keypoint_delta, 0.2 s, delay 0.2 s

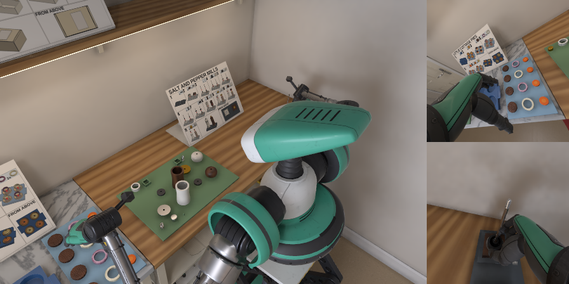R 461 985 1468, -25 90 36, 81 -1 59, 21, tips 17 22 124, 15 70 125, 6 45 62, -10 43 56, -22 42 51. L -334 799 480, 0 100 0, 88 0 -47, 96, tips 15 12 123, 21 -106 124, 4 -106 125, -13 -107 122, -28 -104 102. Base. Camera 1037, 0 65 76, 100 0 0

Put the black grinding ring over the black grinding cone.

R500502501490501492508501505t499490500i500511500m500499504r500499504l501498502 L500500501 B500500500
